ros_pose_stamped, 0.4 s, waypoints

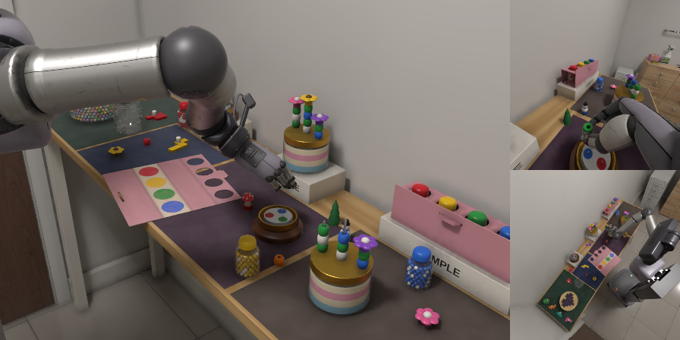R 531 -121 101, 59 17 -79, 28 -96 0, 5, tips 13 27 104, 13 53 105, 6 37 55, -8 35 49. Base. Camera 151 -949 609, 31 82 -47, 94 -35 1
pose: {position: {x: 0.5314, y: -0.1210, z: 0.1013}, orientation: {x: -0.936, y: -0.133, z: -0.323, w: 0.046}}
gripper: {position: 0.0052}
thumb: {thumb_x: 0.0126, thumb_y: 0.0273, thumb_z: 0.1044}
index: {index_x: 0.0128, index_y: 0.0533, index_z: 0.1053}
middle: {middle_x: 0.0057, middle_y: 0.0369, middle_z: 0.0550}
ring: {ring_x: -0.0082, ring_y: 0.0350, ring_z: 0.0487}
base: {forward: 0.0000, left: 0.0000, turn_left: 0.000}

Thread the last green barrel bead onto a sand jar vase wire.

pose: {position: {x: 0.5083, y: -0.2302, z: 0.1433}, orientation: {x: -0.942, y: -0.095, z: -0.322, w: 0.030}}
gripper: {position: 0.0000}
thumb: {thumb_x: 0.0130, thumb_y: 0.0342, thumb_z: 0.1026}
index: {index_x: 0.0137, index_y: 0.0466, index_z: 0.1035}
middle: {middle_x: 0.0056, middle_y: 0.0369, middle_z: 0.0551}
ring: {ring_x: -0.0081, ring_y: 0.0345, ring_z: 0.0493}
base: {forward: 0.0000, left: 0.0001, turn_left: 0.000}
